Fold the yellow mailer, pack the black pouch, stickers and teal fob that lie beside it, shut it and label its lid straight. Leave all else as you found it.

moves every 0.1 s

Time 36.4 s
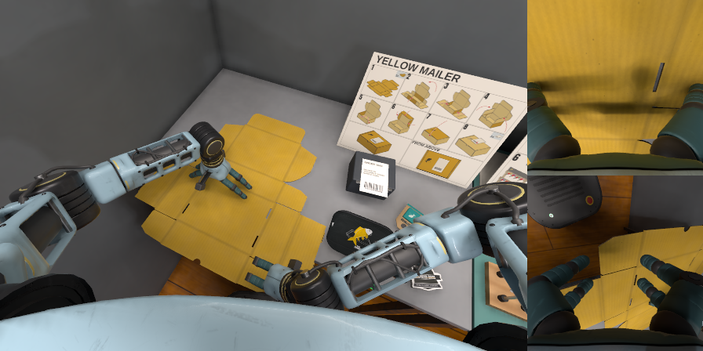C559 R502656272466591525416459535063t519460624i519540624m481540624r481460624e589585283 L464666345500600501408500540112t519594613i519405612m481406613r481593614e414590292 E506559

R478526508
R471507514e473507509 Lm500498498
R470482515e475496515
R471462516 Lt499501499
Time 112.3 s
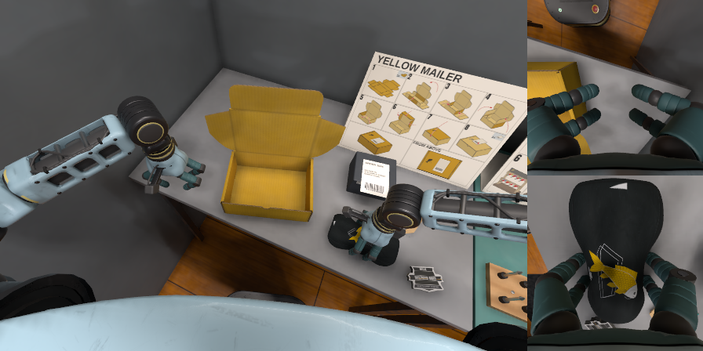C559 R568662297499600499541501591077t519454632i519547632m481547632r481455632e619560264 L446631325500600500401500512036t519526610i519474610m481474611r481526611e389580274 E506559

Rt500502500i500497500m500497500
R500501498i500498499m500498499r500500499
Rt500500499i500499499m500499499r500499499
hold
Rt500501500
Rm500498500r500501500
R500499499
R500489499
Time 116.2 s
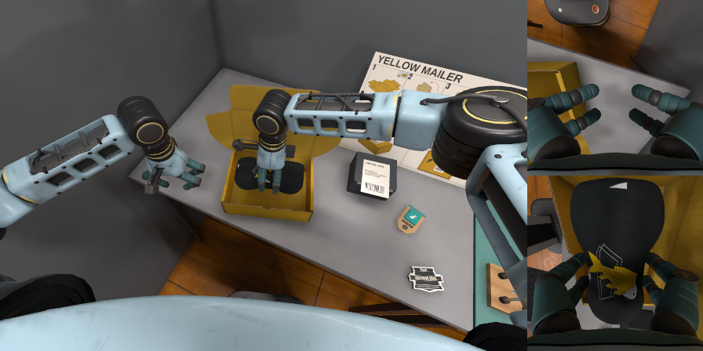C559 R504636333499600498511502599076t519455631i519547631m481547631r481454631e569556300 L446631325500600500401500512036t519526610i519474610m481474611r481526611e389579274 E506559

hold
R502512501
R502525503
R502540502
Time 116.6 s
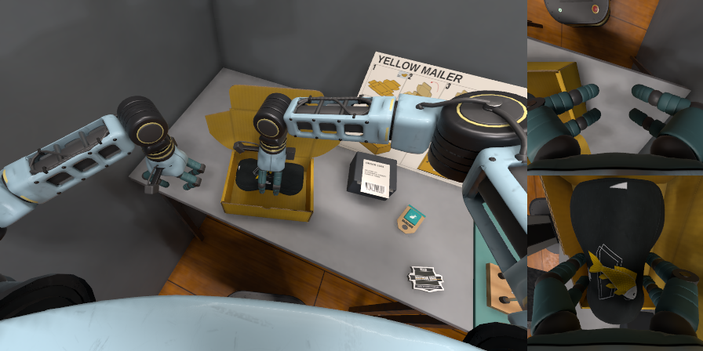C559 R505640334499600498511502599076t519455631i519547631m481547631r481454631e568558300 L446631325500600500401500512036t519526610i519474610m481474611r481526611e389579274 E506559

R501547501
R501548500
R501545499
R501537499
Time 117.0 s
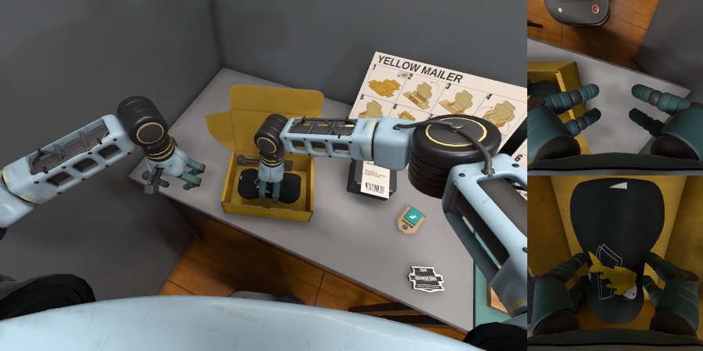C559 R505654334500600498511502599076t519455631i519547631m481547631r481454631e564566298 L446631325500600500401500512036t519526610i519474610m481474611r481526611e389579274 E506559

R501528499
R501518499
Re495504499
hold
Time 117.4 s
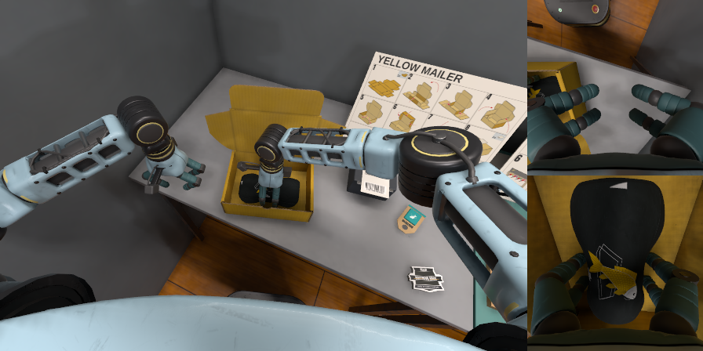C559 R505660334499600498511502599076t519455631i519547631m481547631r481454631e562570297 L446631325500600500401500512036t519526610i519474610m481474611r481526611e389579274 E506559

hold
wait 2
Rt500500499i500499500
Rt500494500i500505500m500505500r500494500
Rt500483499i500516499m500516499r500484499
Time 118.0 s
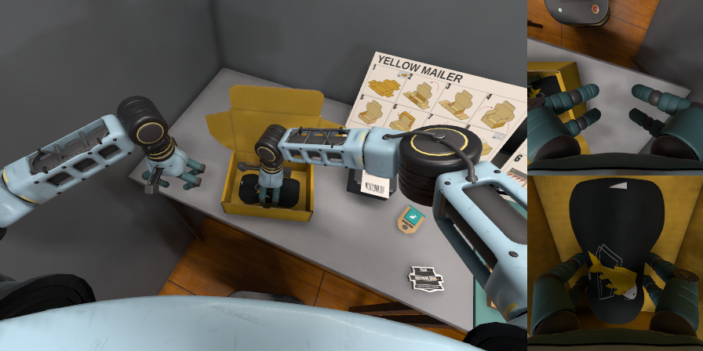C559 R505660334499600498511502599078t519453631i519548631m481548631r481453631e562570297 L446631325500600500401500512036t519526610i519474610m481474611r481526611e389579274 E506559

Rt500478498i500522497m500522497r500477497
Rt500481497i500520497m500520497r500480496
Ri500514497m500516496r500487496
Ri500505499m500506499r500495499
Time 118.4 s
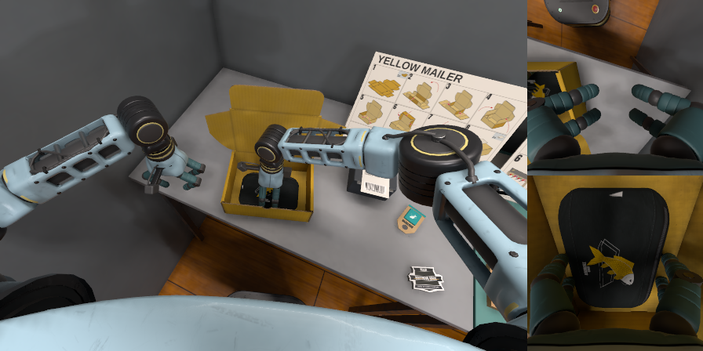C559 R505660334499600498511502599112t519430629i519570628m481571628r481430628e562570297 L446631325500600500401500512036t519526610i519474610m481474611r481526611e389579274 E506559

Rt500499500m500501500r500499500
Rm500498501
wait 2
R501486498
R501471498
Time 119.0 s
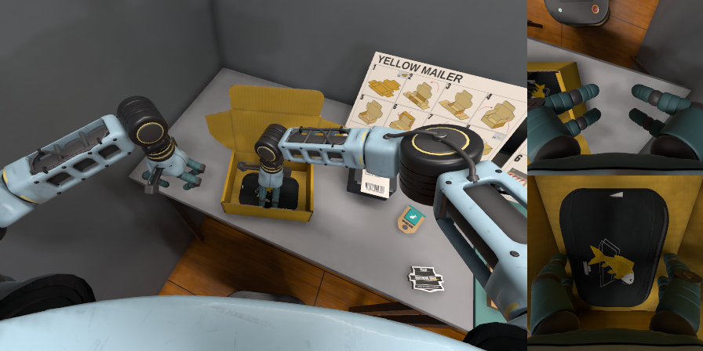C559 R505659334499600498511502599112t519429629i519572628m481572628r481429628e562570297 L446631325500600500401500512036t519526610i519474610m481474611r481526611e389579274 E506559

R501452497
R503441495e519466507
R516439491
R532445488
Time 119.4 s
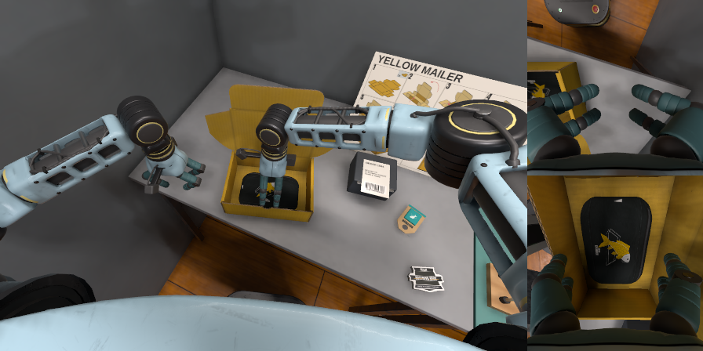C559 R506642333499600499511501599112t519429629i519572628m481572628r481429628e568561299 L446631325500600500401500512036t519526610i519474610m481474611r481526611e389579274 E506559

R552461485499499499500
R566477483
R574489483e564485476
R577495482499499500500e562487471
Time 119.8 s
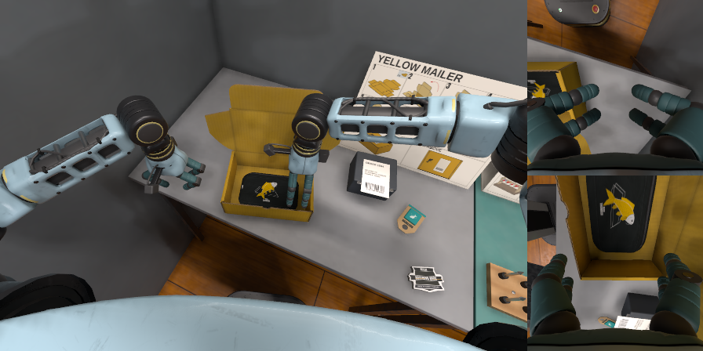C559 R525634329499600499510501600112t519429629i519572628m481572628r481429628e586553295 L446631325500600500401500512036t519526610i519474610m481474611r481526611e389579274 E506559

R578498482
R578498481
R578499478499499499500
R576500475
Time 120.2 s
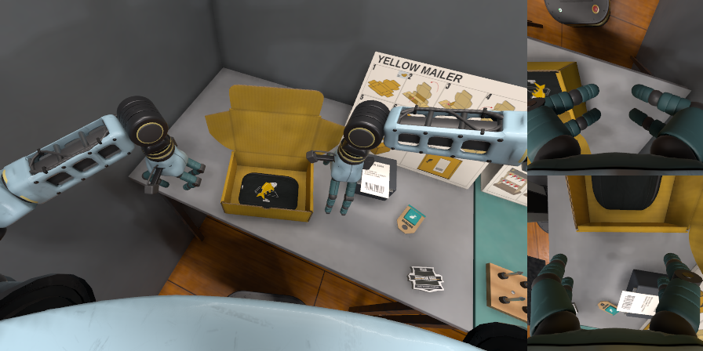C559 R548634323499600499509501600112t519429629i519572628m481572628r481429628e604551284 L446631325500600500401500512036t519526610i519474610m481474611r481526611e389579274 E506559

R573502468499498499500e547495447
R568504460e543497442
R562506451499498499500e540498436
R557508445499498499500e534501433
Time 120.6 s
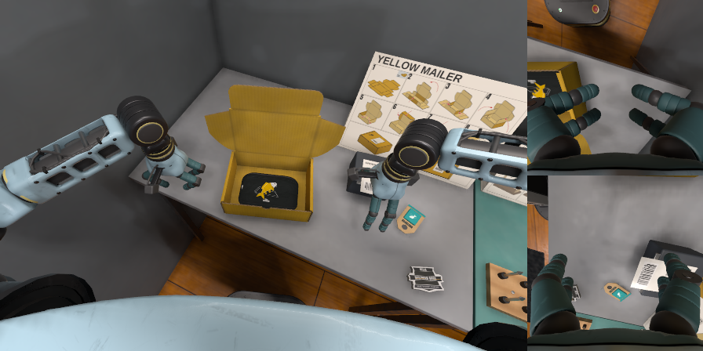C559 R569635312499600499507501600112t519429629i519572628m481572628r481429628e618549267 L446631325500600500401500512036t519526610i519474610m481474611r481526611e389579274 E506559

R554510441499498499500e529503427
R551510439499498500500e523505421
R551510438499498500500
R550510437499498500500
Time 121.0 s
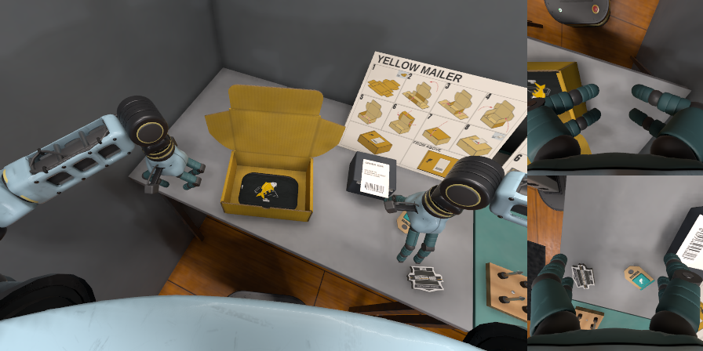C559 R585638295499600499505501600112t519429629i519572628m481572628r481429628e627551243 L446631325500600500401500512036t519526610i519474610m481474611r481526611e389579274 E506559

R550510437500498499500
R549510439500498499500e491501416
R543509445e486500427
R536507454499498499500e485499442
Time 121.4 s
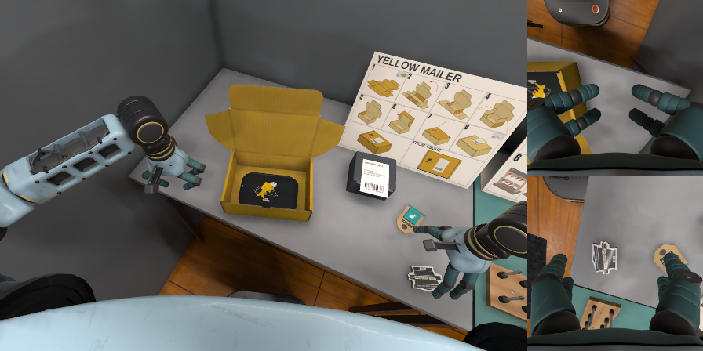C559 R598640279499600499503501600112t519429629i519572628m481572628r481429628e626551217 L446631325500600500401500512036t519526610i519474610m481474611r481526611e389580274 E506559

R523504469
R513502483
hold
hold
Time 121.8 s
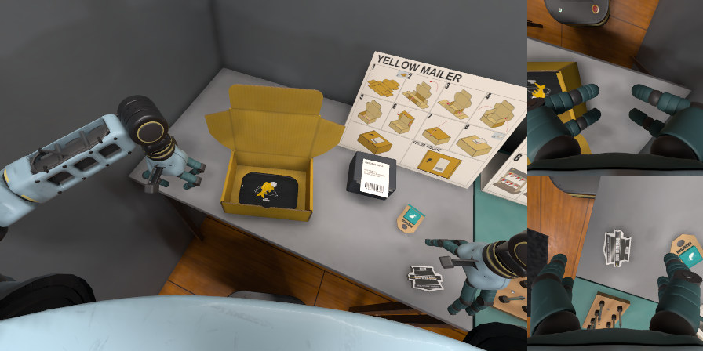C559 R604641272500600499501501600112t519429629i519572628m481572628r481429628e623551208 L446631325500600500401500512036t519526610i519474610m481474611r481526611e389580275 E506559

hold
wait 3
R499500499
R498500499
hold
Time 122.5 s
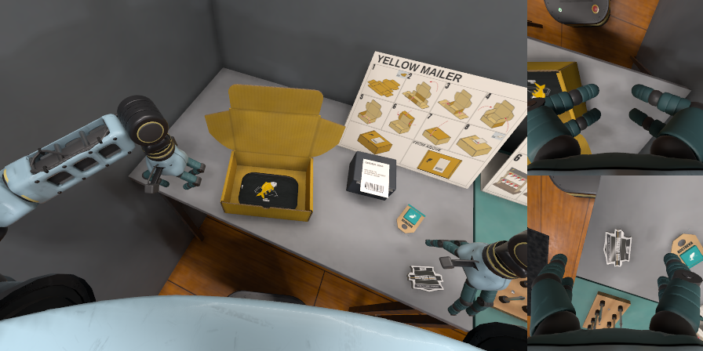C559 R604642272500600498502502600112t519429629i519572628m481572628r481429628e623551208 L446631325500600500401500512036t519526610i519474610m481474611r481526611e389580274 E506559

hold
hold
R500514499t500507503i500494503m500493503r500506503
R501529499500501500500t500513503i500488503m500487503r500512503e508498523
R501544499t500512502i500488503e512497537
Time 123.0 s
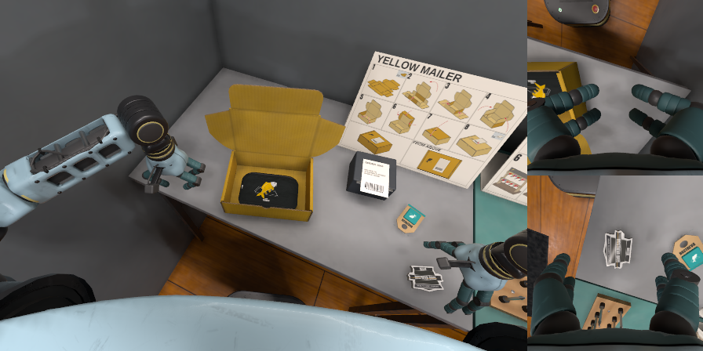C559 R604645272500600498502502600112t519435631i519567630m481567630r481433630e624551210 L446631325500600500401500512036t519526610i519474610m481474611r481526611e389580275 E506559

R501550499t500512500i500489501m500489501r500512501e512499544
R500546499t500508500i500490501m500491501r500509501e510502542
R499537499t500503500i500493501
R498523498t500503500i500497500m500497500r500503500
